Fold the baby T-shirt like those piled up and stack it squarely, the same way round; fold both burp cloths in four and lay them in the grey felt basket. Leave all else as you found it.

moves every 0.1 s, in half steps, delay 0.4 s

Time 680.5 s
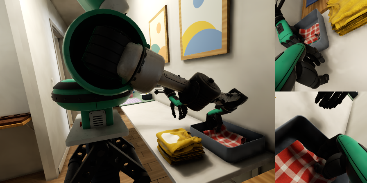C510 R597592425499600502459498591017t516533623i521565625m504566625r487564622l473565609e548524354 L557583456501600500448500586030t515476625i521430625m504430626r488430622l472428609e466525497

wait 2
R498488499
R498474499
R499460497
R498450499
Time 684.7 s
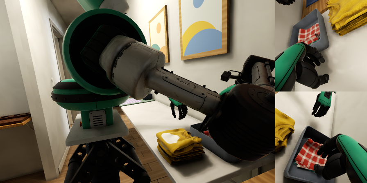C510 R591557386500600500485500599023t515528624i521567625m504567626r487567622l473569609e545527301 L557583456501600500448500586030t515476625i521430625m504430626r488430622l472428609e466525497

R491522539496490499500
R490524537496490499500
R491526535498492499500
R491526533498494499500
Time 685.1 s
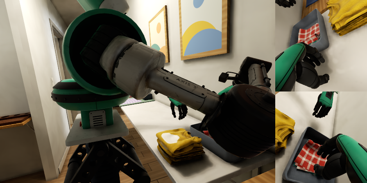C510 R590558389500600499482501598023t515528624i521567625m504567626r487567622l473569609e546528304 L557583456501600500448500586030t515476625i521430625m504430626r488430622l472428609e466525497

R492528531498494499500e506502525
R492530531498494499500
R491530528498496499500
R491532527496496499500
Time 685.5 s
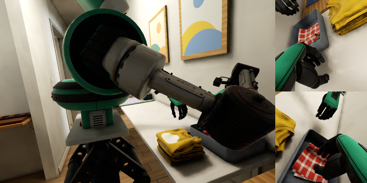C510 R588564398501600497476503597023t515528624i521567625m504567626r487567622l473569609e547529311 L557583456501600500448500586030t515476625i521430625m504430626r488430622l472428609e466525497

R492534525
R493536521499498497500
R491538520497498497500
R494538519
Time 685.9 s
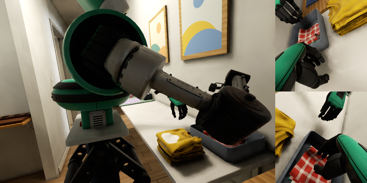C510 R586570404501600495472505596023t515528624i521567625m504567626r487567622l473569609e548530317 L557583456501600500448500586030t515476625i521430625m504430626r488430622l472428609e466525497

R494540519
R494540519
R494538519
R492538516
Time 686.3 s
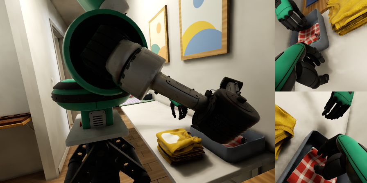C510 R585578409502600492470508595023t515528624i521567625m504567626r487567622l473569609e547533322 L557583456501600500448500586030t515476625i521430625m504430626r488430622l472428609e466525497

R493530515500498500500
R497520509
R498510506
R499504502
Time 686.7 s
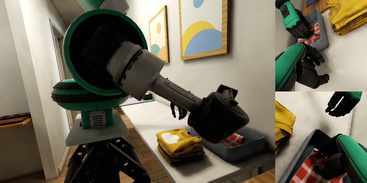C510 R584587413502600492470508595023t515528624i521567625m504567626r487567622l473569609e546535326 L557583456501600500448500586030t515476625i521430625m504430626r488430622l472428609e466525497

hold
hold
hold
hold
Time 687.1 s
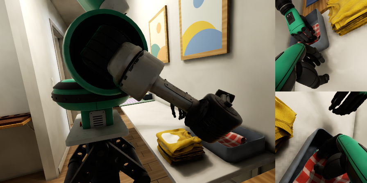C510 R582592416502600492469508595023t515528624i521567625m504567626r487567622l473569609e545536329 L557583456501600500448500586030t515476625i521430625m504430626r488430622l472428609e466525497

Rm500500499
R500502500
hold
R500504500
Rm500500501
R499502497
R499502497
Rm500501501
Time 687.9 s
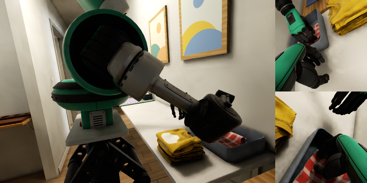C510 R583593416503600492469508595023t515528624i521567625m504566625r487567622l473569609e545536329 L557583456501600500448500586030t515476625i521430625m504430626r488430622l472428609e466525497

R500502500
hold
Rm500501500
hold
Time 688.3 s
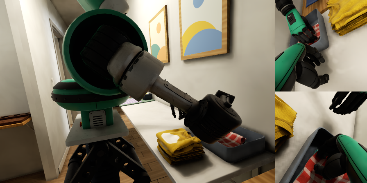C510 R583593416503600492469508595023t515528624i521567625m504566625r487567622l473569609e545537329 L557583456501600500448500586030t515476625i521430625m504430626r488430622l472428609e466525497

hold
hold
Rm500501500
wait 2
R500502500
R500506500
R500508500
R500508500m500501501
R500508500
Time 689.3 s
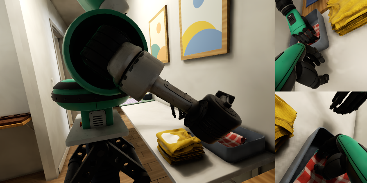C510 R583593416503600492469508595023t515528624i521567625m504566625r487567622l473569609e545537329 L557583456501600500448500586030t515476625i521430625m504430626r488430622l472428609e466525497

R500510500
R499508502
hold
R500502500
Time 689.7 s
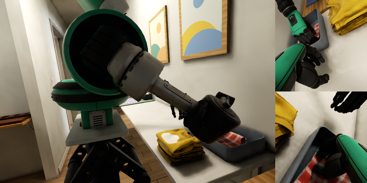C510 R583595416503600492469508595024t515528624i521567625m504567625r487567622l473569609e544537330 L557583456501600500448500586030t515476625i521430625m504430626r488430622l472428609e466525497

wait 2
Rm500503501r501500499
hold
R500502500
hold
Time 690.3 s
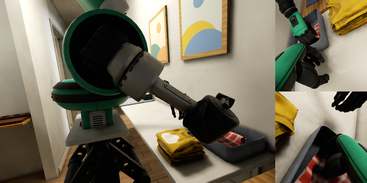C510 R583596416503600492469508595023t515528624i521566625m504566625r488567621l473569609e544537330 L557583456501600500448500586030t515476625i521430625m504430626r488430622l472428609e466525497

R500504500r499500501
Ri500499500
Rm500504501
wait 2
R500490500i499500500m500504501
R500474500500500500500
R501462498
R503458499m500499500
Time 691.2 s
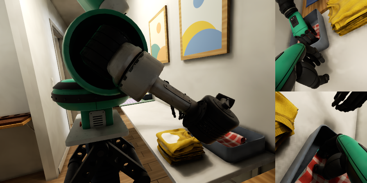C510 R583596416503600492469508595023t515528624i521566625m504566625r487567622l473569609e544537330 L557583456501600500448500586030t515476625i521430625m504430626r488430622l472428609e466525497

R505464497i501500500
R507470498m500497500
R519476500
R530480504
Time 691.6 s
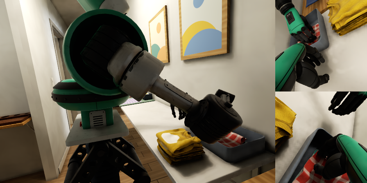C510 R583591416503600492469508595025t515528624i520566625m504569626r487567622l473569609e545537329 L557583456501600500448500586030t515476625i521430625m504430626r488430622l472428609e466525497

R540484505
R546488507
R547492510
R545496511
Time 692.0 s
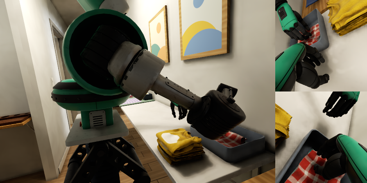C510 R586585415503600492469508595023t515528624i521566625m504566626r487567622l473569609e547534329 L557583456501600500448500586030t515476625i521430625m504430626r488430622l472428609e466525497

R540498511
R538502513
R532504511
R523504508
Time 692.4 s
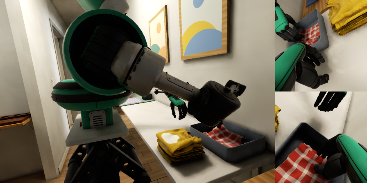C510 R596583417502600492469508595023t515528624i521566625m504566626r487567622l473569609e549529337 L557583456501600500448500586030t515476625i521430625m504430626r488430622l472428609e466525497

hold
hold
hold
hold
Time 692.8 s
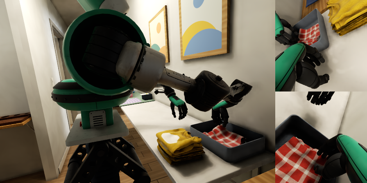C510 R603583420502600492469508595023t515528624i521566625m504566626r487567622l473569609e550523348 L557583456501600500448500586030t515476625i521430625m504430626r488430622l472428609e466525497

R502504501
R501510503
R498516506
R498522506
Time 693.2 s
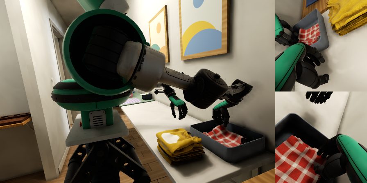C510 R604584420502600492469508595023t515528624i521566625m504566626r487567622l473569609e550521350 L557583456501600500448500586030t515476625i521430625m504430626r488430622l472428609e466525497

R499524504
R498522506
R499518504
R499514504
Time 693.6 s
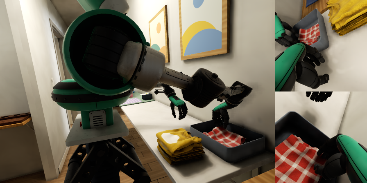C510 R604587421502600492469508595023t515528624i521566625m504566626r487567622l473569609e550521352 L557583456501600500448500586030t515476625i521430625m504430626r488430622l472428609e466525497

hold
hold
hold
hold
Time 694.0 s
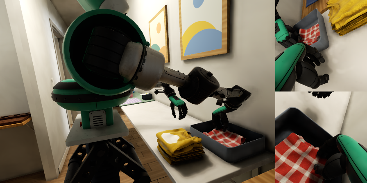C510 R604591421502600492469508595023t515528624i521566625m504566626r487567622l473569609e548520357 L557583456501600500448500586030t515476625i521430625m504430626r488430622l472428609e466525497

hold
R500500500
R500502500
R500504500
R499508502
R497510501e494484525
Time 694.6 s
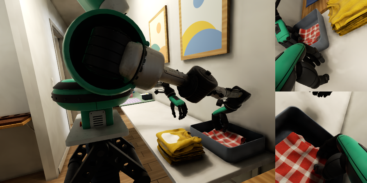C510 R604592422502600492469508595023t515528624i521566625m504566626r487567622l473569609e548519358 L557583456501600500448500586030t515476625i521430625m504430626r488430622l472428609e466525497

R498508499e491488520
R500504500e495494509
R501502498e496500501
R498502499e497502497
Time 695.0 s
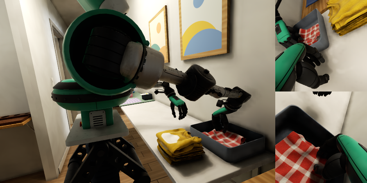C510 R604593422503600492469508595023t515528624i521566625m504566626r487567622l473569609e547517361 L557583456501600500448500586030t515476625i521430625m504430626r488430622l472428609e466525497

Re499500497
hold
hold
hold
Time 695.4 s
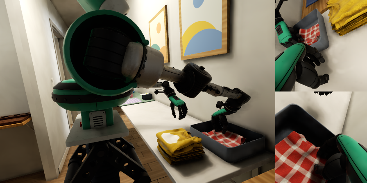C510 R603594422502600492469508595023t515528624i521566625m504566626r487567622l473569609e546516364 L557583456501600500448500586030t515476625i521430625m504430626r488430622l472428609e466525497

hold
R500502500
R498504499
R499504497
R499504497
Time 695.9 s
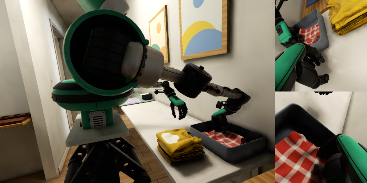C510 R603594422503600492469508595023t515528624i521566625m504566626r487567622l473569609e546516364 L557583456501600500448500586030t515476625i521430625m504430626r488430622l472428609e466525497

Rm500501499
hold
hold
Ri500501500
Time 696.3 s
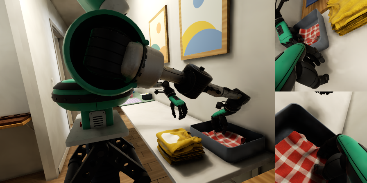C510 R603595422503600492469508595023t515528624i521566625m504566626r487567622l473569609e547516363 L557583456501600500448500586030t515476625i521430625m504430626r488430622l472428609e466525497

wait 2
R500498500
R502488501502500501500e508510475
R504474501m500500501e516516453
R502458501502500501500e518514445
R500448500504500501500e517508449
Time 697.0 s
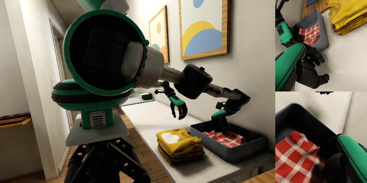C510 R603595422502600492469508595023t515528624i521566625m504567625r487567622l473569609e547517363 L557583456501600500448500586030t515476625i521430625m504430626r488430622l472428609e466525497

R501444498e513502456
R497446495504500501500e515500456
R494446487506502502500e513502448
R491448478506502502500e512504439
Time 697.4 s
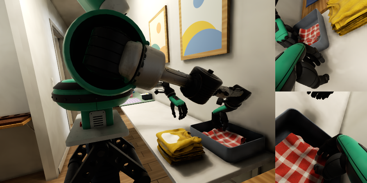C510 R604588422502600494469507595024t515528624i521567625m504567626r487567622l473569609e549519355 L557583456501600500448500586030t515476625i521430625m504430626r488430622l472428609e466525497

R487450470506504502500
R484454465503504503500
R484456461503504503500
R484464461501504503500
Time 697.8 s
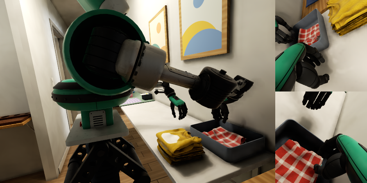C510 R603576420502600497470503595024t515528624i521567625m504567626r487567622l473569609e553520344 L557583456501600500448500586030t515476625i521430625m504430626r488430622l472428609e466525497

R484468461502506501500
R484472461
R485474457499504502500
R485474455499506502500
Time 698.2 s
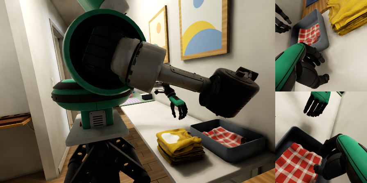C510 R600567412501600500473500596024t515528624i521567625m504567626r487567622l473569609e554521330 L557583456501600500448500586030t515476625i521430625m504430626r488430622l472428609e466525497

R484476453499506502500
R485478451499506502500
R485480449500506500500
R484484446500506500500
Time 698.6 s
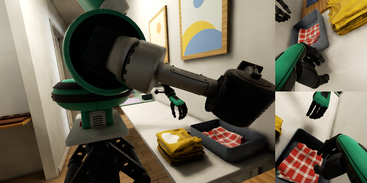C510 R597560403501600500477500597024t515528624i521567625m504567626r487567622l473569609e553521318 L557583456501600500448500586030t515476625i521430625m504430626r488430622l472428609e466525497

R483486444499506502500
R483490444499504502500
R486494453499504502500
R491496465499504502500
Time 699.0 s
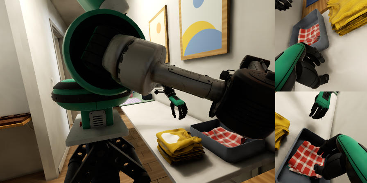C510 R593556392501600500481500598024t515528624i521567625m504567626r487567622l473569609e550521306 L557583456501600500448500586030t515476625i521430625m504430626r488430622l472428609e466525497

R496498482
R497500495
R500500500500500500500
hold
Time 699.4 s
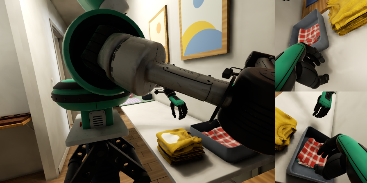C510 R590554381501600500485500599024t515528624i521567625m504567626r487567622l473569609e546520295 L557583456501600500448500586030t515476625i521430625m504430626r488430622l472428609e466525497

Rt500496501i500503500m500503500r500503500l500503500 Lt500502500i500498501m500498500r500498500l500498500
R497496495500502500500t500491501i500509500m500509500r500509500l500509500 L497496501500498500500t500508500i500493501m500493500r500492500l500493500
R497494491500504500500t500486500i500514500m500514499r501511500l500514500e496490486 L495490503500496500500t500513500i500488500m500487500r500488500l500488500
R494490485500506500500t500483500i500516500m500516500r501513500l500517500 L492484506500492500500t500517500i500484500m500484500r500484500l500484499
R492488480500510500500t500482500i500517500m500517500r500515500l500513499 L492482506500490500500t500518499i500483499m500483499r500484500l500485498
R492488478500510500500t500482500i500517500m500517500r500518500l500511497 L489480507500490500500t500518500i500482500m500483500r500483499l500486496
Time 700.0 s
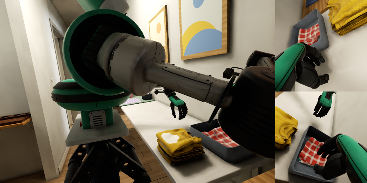C510 R590554380500600500485500599025t515527624i521567625m504567626r487567622l473570609e544519292 L557583456501600500448500586031t515476625i521430625m504430626r488430622l472427609e466525497

R493488477500510500500t500482499i500516500m500518500r500517499l500512495 L489480507500492500500t500517499i500483499m500482500r500482499l500487494
R492488478500510500500t500485498i500511499m500515499r500515499l500512495 L491480508499492502500t500512498i500488499m500487500r500489500
R494490481499510502500i500508498r500509500 L491480508499490502500r500493500l500494497
R494490479499510502500m500504500r500506500l499506497 L489482507500490500500r500497500
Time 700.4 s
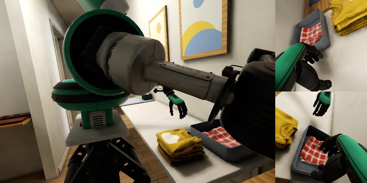C510 R588552377501600500490500600062t515508625i521586626m504586626r488583622l472589609e543517288 L555580457501600500444500583066t515494625i521412626m504412626r488412622l472409608e463523499

R494490479500510500500r500503500 L489482507500490500500
R492490480500510500500r500502500 L489480507500490500500
R492490480500510500500 L489480507500490500500
R494490481500510500500 L489480507500490500500
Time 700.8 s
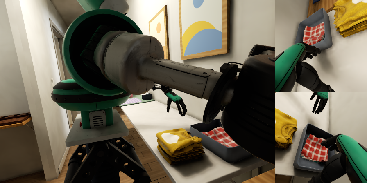C510 R587550372500600500498500600096t515489623i521601626m504605625r488603621l473600604e540515283 L553575459500600500438500578096t515511623i521396625m504395626r488395622l473398604e460520500

R494492481500510500500 L489480507500492500500
R494492481500510500500 L489482507499492502500
R494492481500510500500 L489482507499490502500
R493492483500510500500 L487480506500490500500
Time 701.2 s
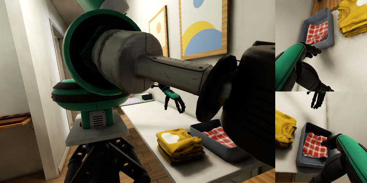C510 R586547368500600500506500600096t515488623i521602625m504607626r488607622l472605602e536513278 L551571460500600500432500573096t515512623i521396625m504394626r488394622l472396602e456517502

R495492484500510500500 L487480508500490500500
R493492483500510500500 L489480509500492500500
R494494481500512500500 L489480507500492500500
R493494483500512500500 L487480506500490500500
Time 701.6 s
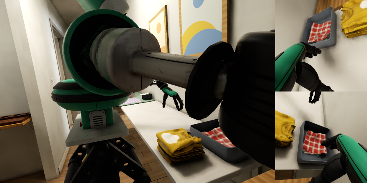C510 R584546364500600500513500599096t515488623i521602625m504607626r488607622l472605602e533510274 L548567462500600500427500568096t515512623i521396625m504394626r488394622l472396602e453514503

R493494483499510502500 L487482506500490500500
R495494484500510500500 L487482508500492500500
R495494484500510500500 L487480506498492499500
R493494483500510500500 L487480508500490500500
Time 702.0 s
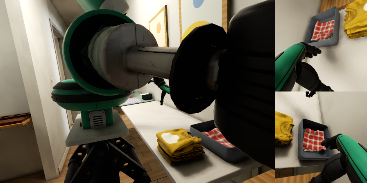C510 R583544360501600500522500598096t515488623i521602625m504607626r488607622l472605602e529506270 L546563464500600500423500563096t515512623i521396625m504394626r488394622l472396602e449510504

R492494485500512500500 L487482508500490500500
R494494485500512500500 L487480506500490500500
R494494485502510501500 L487480506499492502500
R495496484500510500500 L487480508499492502500
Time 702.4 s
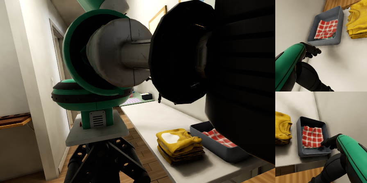C510 R582543356500600500529500596096t515488623i521602625m504607626r488607622l472605602e525502267 L543559465500600500418500558096t515512623i521396625m504394626r488394622l472396602e445505505

R494496485500512500500 L487482506500492500500
R496496488500510500500 L489486507500492500500
R496498492500506500500 L492490506500494500500
hold
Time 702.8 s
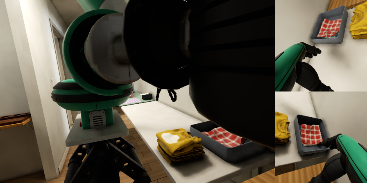C510 R580542353500600500537500593096t515488623i521602625m504607626r488607622l472605602e521498264 L540555467500600500414500551096t515512623i521396625m504394626r488394622l472396602e441500505

L500498500
R500500500
hold
hold
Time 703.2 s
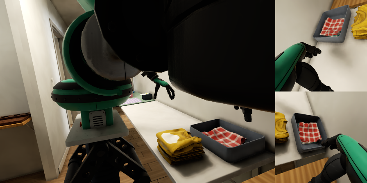C510 R579541350500600500544500590096t515488623i521602625m504607626r488607622l472605602e518494262 L538552468500600500412500547096t515512623i521396625m504394626r488394622l472396602e438496505

hold
hold
hold
hold
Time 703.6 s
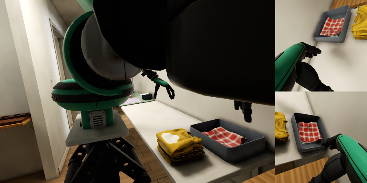C510 R579541350500600500544500590096t515488623i521602625m504607626r488607622l472605602e518494262 L538551468500600500411500546096t515512623i521396625m504394626r488394622l472396602e437495505

hold
hold
hold
hold
